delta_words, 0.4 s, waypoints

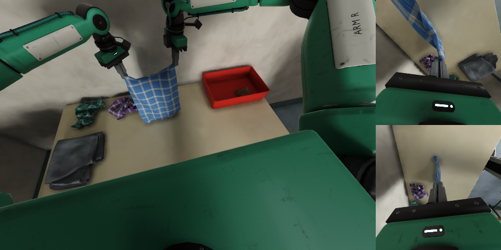R -57 367 541, -8 100 -5, 50 0 -86, 2. L -290 395 485, 5 100 -4, -52 0 -85, 2. Base. Head -14 60. Camera 799, 0 87 49, 100 0 0

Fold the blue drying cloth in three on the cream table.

R right 4 down 38 near 18 tipaway 0 close 2 L right 4 down 35 near 18 tipaway 0 open 2 B500500500
